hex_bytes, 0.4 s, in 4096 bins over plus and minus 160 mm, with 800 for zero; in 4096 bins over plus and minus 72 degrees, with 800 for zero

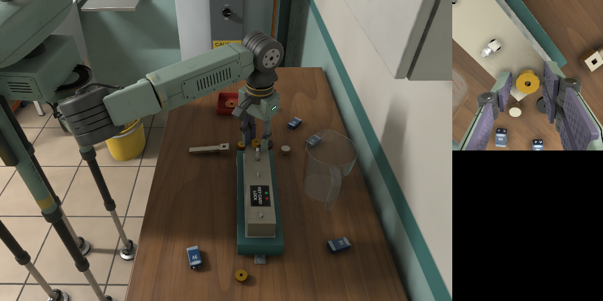R 69 586 668, 0 100 0, -75 0 66, 36. Base. Camera 702, -1 68 73, 100 2 0

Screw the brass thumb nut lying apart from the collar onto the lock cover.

80C7FA6A77FF8007E4B30800800800
